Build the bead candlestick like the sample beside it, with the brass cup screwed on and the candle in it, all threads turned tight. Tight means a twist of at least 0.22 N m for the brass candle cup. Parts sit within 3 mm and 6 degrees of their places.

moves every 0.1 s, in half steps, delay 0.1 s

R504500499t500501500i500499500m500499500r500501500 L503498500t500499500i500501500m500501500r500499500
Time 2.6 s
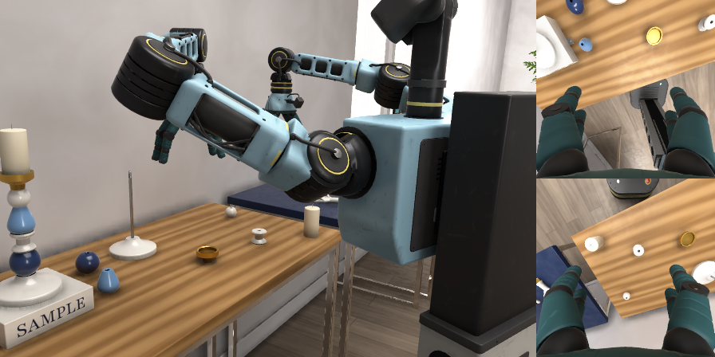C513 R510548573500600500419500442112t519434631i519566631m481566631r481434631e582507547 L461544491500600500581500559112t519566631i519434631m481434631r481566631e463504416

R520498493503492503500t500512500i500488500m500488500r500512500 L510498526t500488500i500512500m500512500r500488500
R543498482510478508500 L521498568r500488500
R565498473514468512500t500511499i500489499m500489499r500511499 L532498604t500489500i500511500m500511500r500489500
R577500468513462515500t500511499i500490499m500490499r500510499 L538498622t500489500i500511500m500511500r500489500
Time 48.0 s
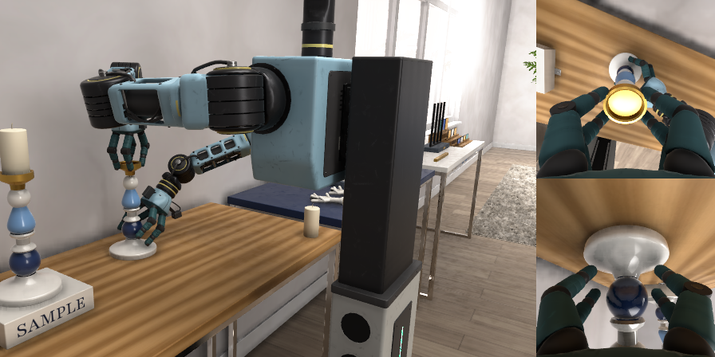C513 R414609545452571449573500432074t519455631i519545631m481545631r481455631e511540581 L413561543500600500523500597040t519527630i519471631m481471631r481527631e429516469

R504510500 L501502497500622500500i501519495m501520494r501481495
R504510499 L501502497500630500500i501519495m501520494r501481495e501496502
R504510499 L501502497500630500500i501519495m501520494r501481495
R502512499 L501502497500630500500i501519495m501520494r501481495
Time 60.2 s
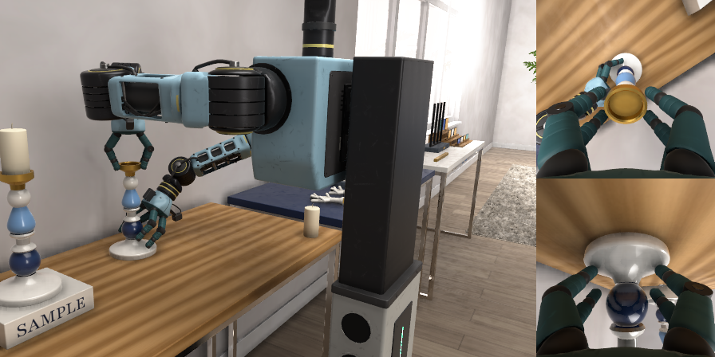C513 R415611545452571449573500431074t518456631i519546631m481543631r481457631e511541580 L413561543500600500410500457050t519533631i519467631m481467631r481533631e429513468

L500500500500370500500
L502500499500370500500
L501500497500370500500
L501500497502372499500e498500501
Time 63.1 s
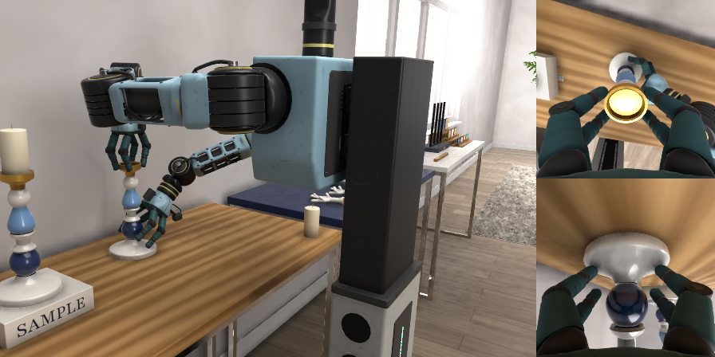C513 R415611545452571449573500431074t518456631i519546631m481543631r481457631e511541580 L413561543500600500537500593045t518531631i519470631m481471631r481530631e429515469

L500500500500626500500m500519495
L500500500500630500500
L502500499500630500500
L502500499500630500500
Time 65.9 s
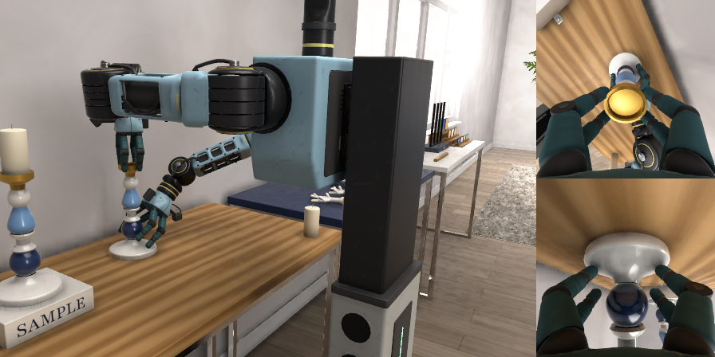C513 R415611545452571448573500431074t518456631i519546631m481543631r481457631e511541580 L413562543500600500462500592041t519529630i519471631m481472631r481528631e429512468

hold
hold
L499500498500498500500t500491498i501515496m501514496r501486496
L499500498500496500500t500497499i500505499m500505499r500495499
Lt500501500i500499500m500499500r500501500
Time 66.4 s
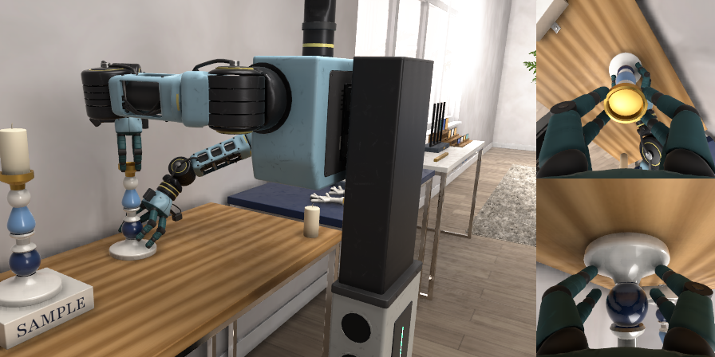C513 R415611545452571448573500431074t518456631i519546631m481543631r481457631e511541580 L413562543500600500467500594041t519529630i519471631m481472631r481528631e429512468

L499500498500488500500t500503500i500497500m500497500r500503500
L499500498500452500500t500503500i500497500m500497500r500503500
L499500498500410500500
L501500497500382500500t500501500e498500501
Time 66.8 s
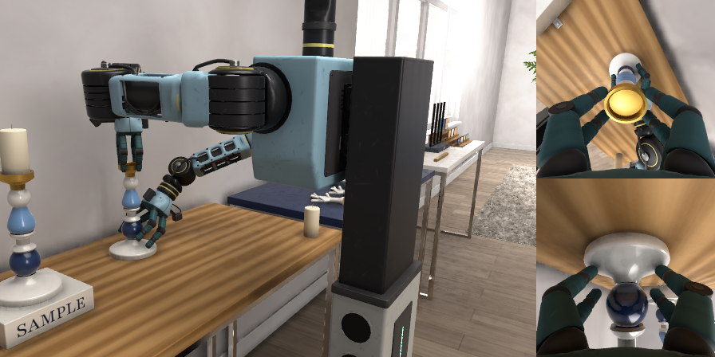C513 R415611545452571448573500431074t518456631i519546631m481543631r481457631e511541580 L413561543500600500457500590047t519532630i519469631m481469631r481531631e429512468

L501500497500374500500
L500500500500372500500
L500500500500372500500e501500502
L500500500500370500500
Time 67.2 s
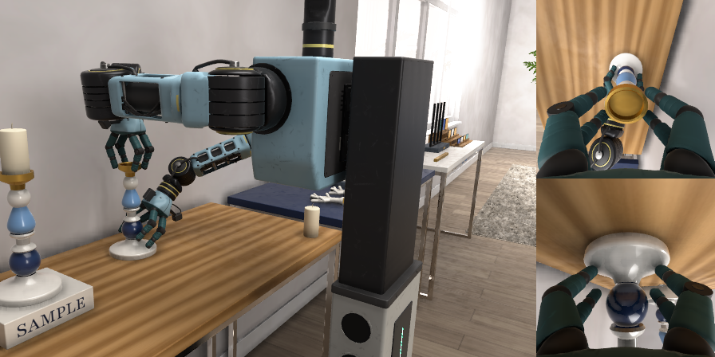C513 R415611545452571448573500431074t518456631i519546631m481543631r481457631e511541580 L413561543500600500407500536049t519533630i519468631m481469631r481532631e429513468

L501500497500370500500
L501500497500370500500i500499500m500498500r500501500
L499500498500372500500e500498504
L500500500500372500500m500499500
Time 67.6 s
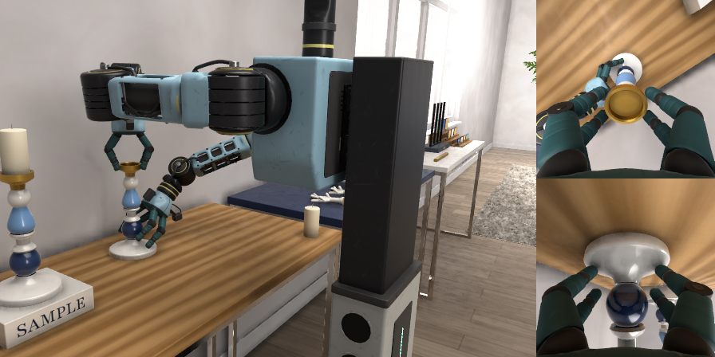C513 R415611545452571449573500431074t518456631i519546631m481543631r481457631e511541580 L413561543500600500409500457049t519533630i519468631m481468631r481532631e429513468

L500500500500372500500
L500500500500370500500
L500500500500370500500
L502500499500370500500m500499500e501500504
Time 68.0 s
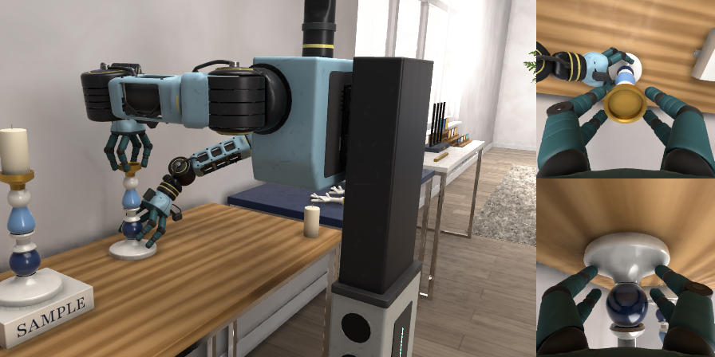C513 R415611545452571449573500431074t518456631i519546631m481543631r481457631e511541580 L413561543500600500468500405049t519533630i519467631m481467631r481533631e429513468

L501500497500372500500
L501500497500372500500t500501500
L500500500502372499500t500501501
L500500500500370500500e502500499
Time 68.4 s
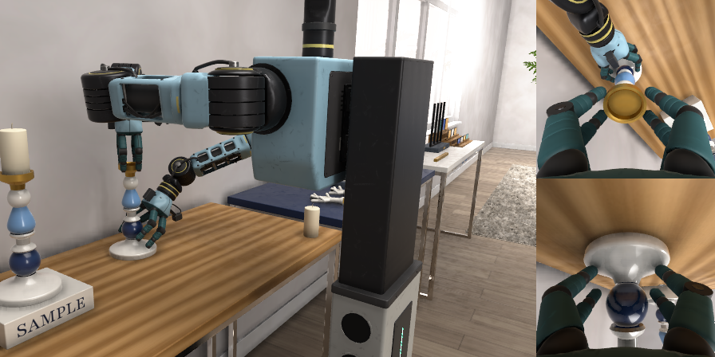C513 R415611545452571449573500431074t518456631i519546631m481543631r481457631e511541580 L413561543500600499546500411049t519533630i519467631m481467631r481533631e429514468

L500500500500370500500
L499500498500370500500
L501500497500372500500
L501500497500372500500e500504500
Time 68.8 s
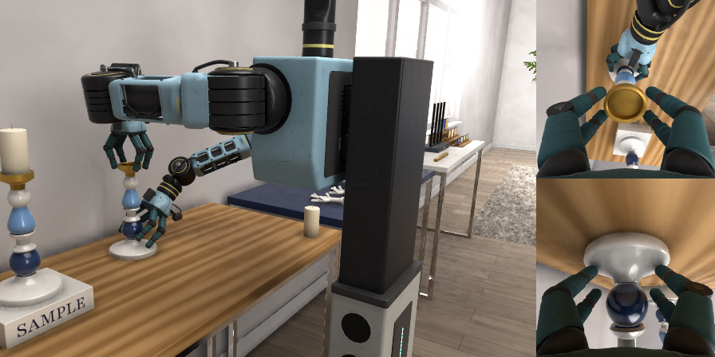C513 R415611545452571448573500431074t518456631i519546631m481543631r481457631e511541580 L413562543500600500596500472050t519534631i519467631m481466631r481533631e429514469

L502500499500372500500
L500500500500370500500
L500500500500370500500e501498502
L500500500500370500500
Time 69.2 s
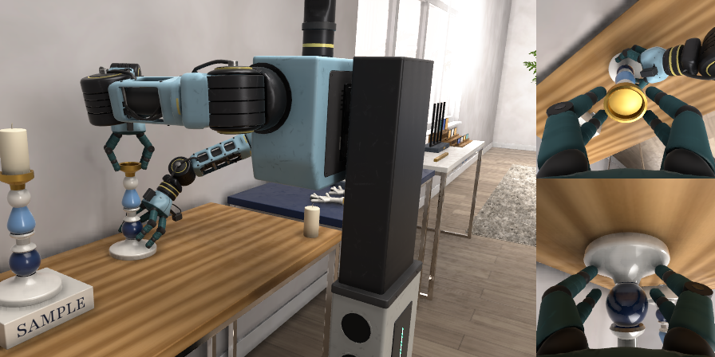C513 R415611545452571449573500431075t518456631i519546631m481543631r481457631e511541580 L413561543501600500587500549050t519534631i519467631m481466631r481533631e429515468

L500500500501378502500
L502500499500416500500
hold
L499500498500488500500
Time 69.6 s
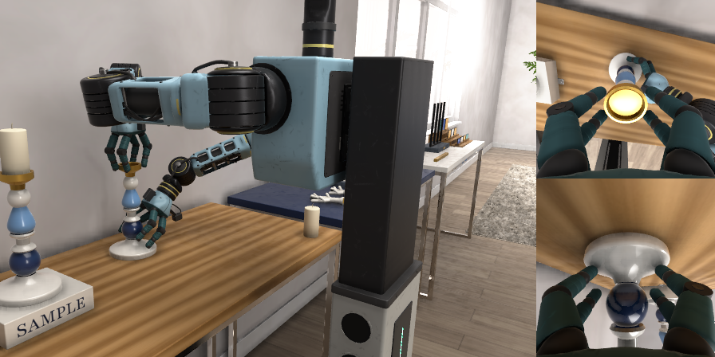C513 R415611545452571448573500431075t518456631i519546631m481543631r481457631e511541580 L413562543500600500532500595050t519534631i519467631m481466631r481533631e429515468

hold
hold
L500500500500502500500t500495500i500505501m500505501r500495501
L502500499500504500500
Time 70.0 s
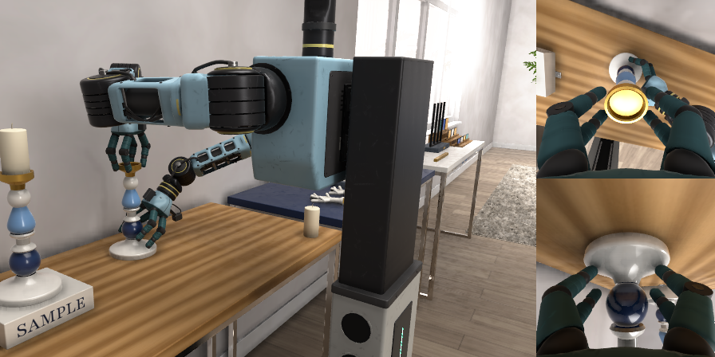C513 R415611545452571449573500431075t518456631i519546631m481543631r481457631e511541580 L413562543500600500527500596050t519534631i519467631m481467631r481533631e429515468

Lt500495500i500505500m500505500r500495500
L502500499500512500500t499500500i500500499m500505500r500501500
L499500498500548500500t500495499i500508498m500507498r500493498
L499500498500590500500t500490497i500516496m500514496r500484496
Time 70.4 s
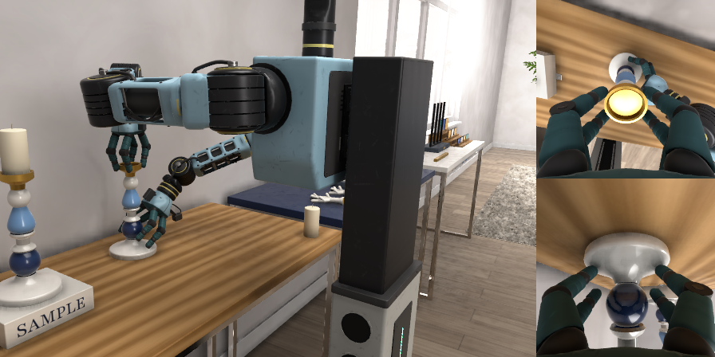C513 R415611545452571449573500431075t518456631i519546631m481543631r481457631e511541580 L413562543500600500533500595045t519530631i519469631m481471631r481531631e429515468

L500500500500616500500t500485496i500522494m500520494r500478494
L502498499500626500500i500520495e501492502
L502498499500628500500t499487497
L500498500500630500500i500520495
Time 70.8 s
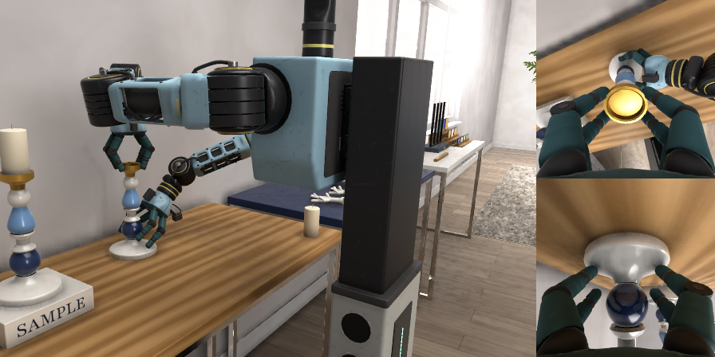C513 R415611545452571448573500431075t518456631i519546631m481543631r481457631e511541580 L413562543500600500586500551041t519528631i519471631m481472631r481528631e429515468

L502498499500630500500
L502498499500630500500
L502498499500630500500e501494502
L502498499500628500500
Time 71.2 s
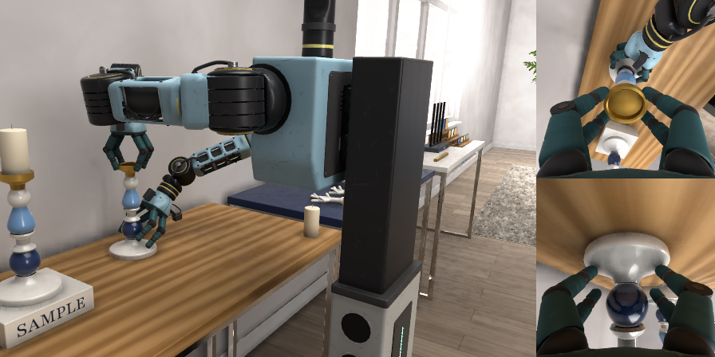C513 R415611545452571449573500431075t518456631i519546631m481543631r481457631e511541580 L413562543500600500596500473041t519528631i519471631m481472631r481528631e429515468

L501498497500628500500
L501498497500630500500
L502498499500630500500e501494502
L502498499500630500500
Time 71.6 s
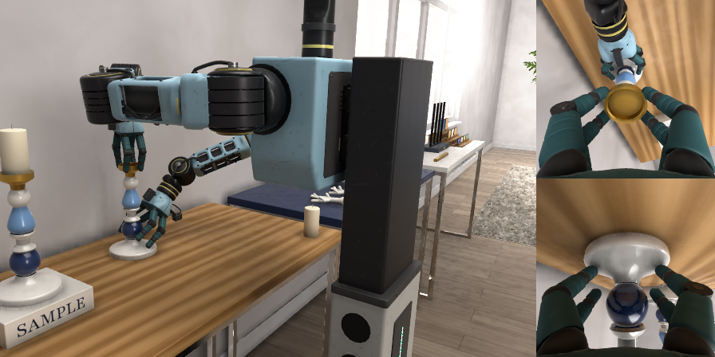C513 R415611545452571449573500431075t518456631i519546631m481543631r481457631e511541580 L413562543500600500547500412041t519528631i519471631m481472631r481528631e429514468

L501498497500628500500
L501498497500628500500
L501498497498628501500
L501498497498630501500e501492504
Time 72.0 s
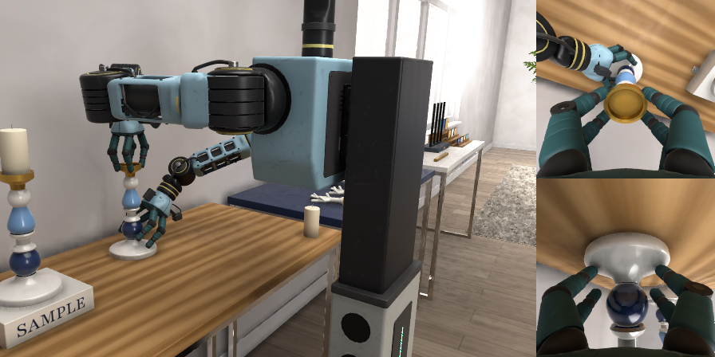C513 R415611545452571448573500431075t518456631i519547631m481543631r481457631e511541580 L413562543500600500470500405041t519528631i519471631m481472631r481528631e429514468

L501498497500630500500
L501498497500630500500
L501498497500628500500
L501498497498628501500
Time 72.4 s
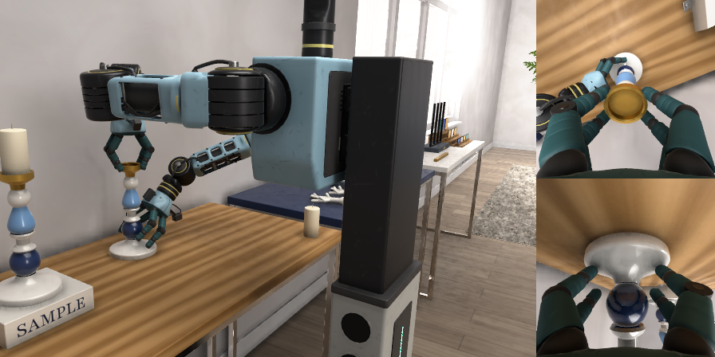C513 R415611545452571448573500431075t518456631i519546631m481543631r481457631e511541580 L413562543500600500410500456041t519528631i519471631m481472631r481528631e429513468

L501498497500628500500e500496504
L501498497500630500500
L501498497500630500500
L501498497500630500500
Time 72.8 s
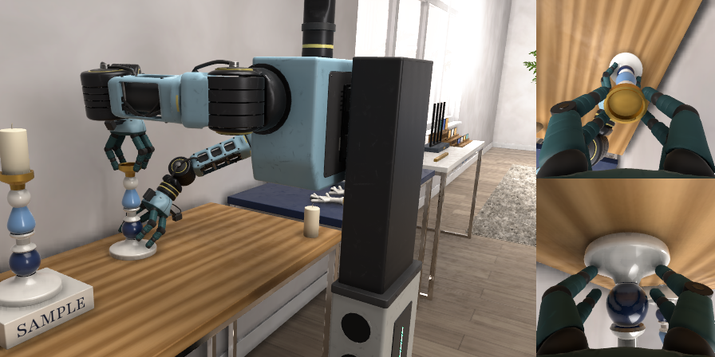C513 R415611545452571448573500431075t518456631i519546631m481543631r481457631e511541580 L413562543500600500406500534041t519528631i519471631m481472631r481528631e429513468

L501498497500628500500e499496503
L501498497501622502500
L501498497501584502500
L501498497500542500500
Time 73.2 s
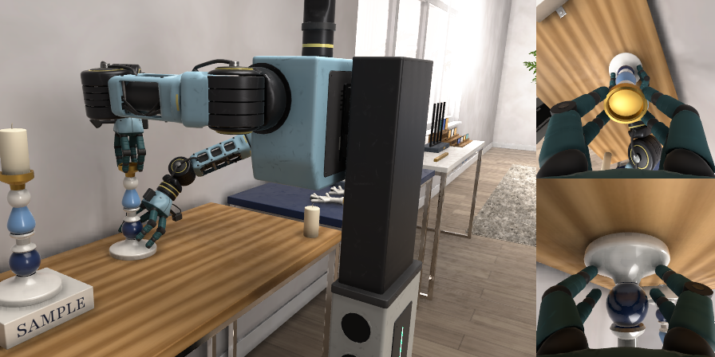C513 R415611545452571448573500431075t518456631i519546631m481543631r481457631e511541580 L413562543500600500457500590041t519528631i519471631m481472631r481528631e429512468

hold
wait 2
Lt500491498i500515496m500515496r500486496
L499498498500496500500t500497499i500505499m500505499r500495499
Lt500501500i500499500m500499500r500501500
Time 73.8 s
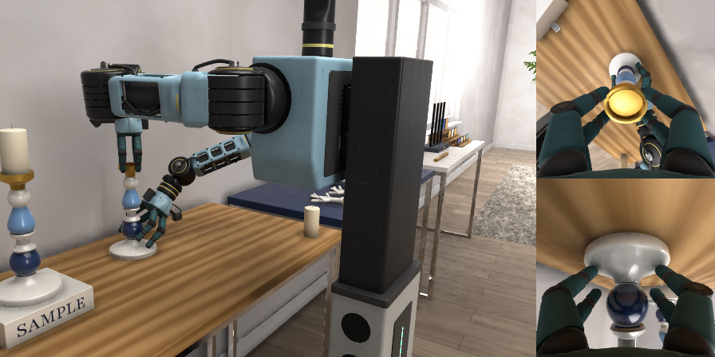C513 R415611545452571448573500431075t518456631i519547631m481543631r481457631e511541580 L413562543500600500467500594041t519528631i519471631m481472631r481528631e429513468

L499498498500488500500t500503500i500497500m500497500r500503500
L499498498500452500500t500503500i500496500m500496500r500503500
L499500498500412500500
L501500497500384500500e498500501
